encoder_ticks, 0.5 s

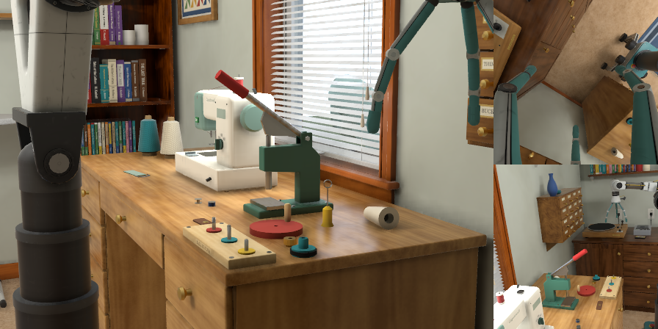R joints 71 100 -59 120 98 -97 -68, 362 -560 310, 0 0 -100, 0 100 0, 175, tips 0 -96 200, 83 48 200, -83 48 200. Torso joints 400. Base. Camera -235 -1136 395, 47 87 -16, 88 -48 -1
2850,3185,1373,3418,3160,939,1272,175,0,-96,200,83,48,200,-83,48,200,400,0,0,2048

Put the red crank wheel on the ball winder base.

2694,3216,1497,3422,3177,994,1263,175,0,-96,200,83,48,200,-83,48,200,369,0,0,2048
